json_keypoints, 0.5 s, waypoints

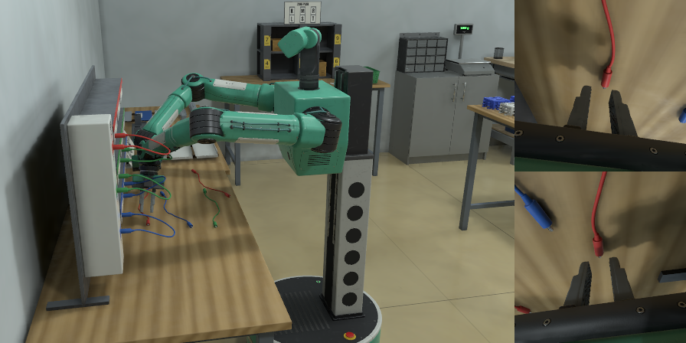R 664 -212 49, 3 -40 -92, 100 8 0, 24. L 666 105 55, 12 39 -91, -99 4 -12, 24. Base. Camera 624 1912 822, -18 -92 -33, -98 19 0
{"right": {"points": [659.8, -164.4, 158.9, 642.1, -213.9, 48.9, 685.5, -210.5, 49.0]}, "left": {"points": [650.8, 58.1, 164.3, 644.0, 105.4, 52.1, 687.3, 103.7, 57.2]}, "base": [0.0, 0.0, 0.000]}

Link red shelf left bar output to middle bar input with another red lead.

{"right": {"points": [664.3, -158.6, 121.6, 642.4, -208.4, 12.4, 686.0, -208.3, 12.3]}, "left": {"points": [650.9, 61.6, 125.3, 641.5, 110.0, 13.7, 684.8, 110.1, 18.6]}, "base": [-0.2, 0.0, 0.000]}
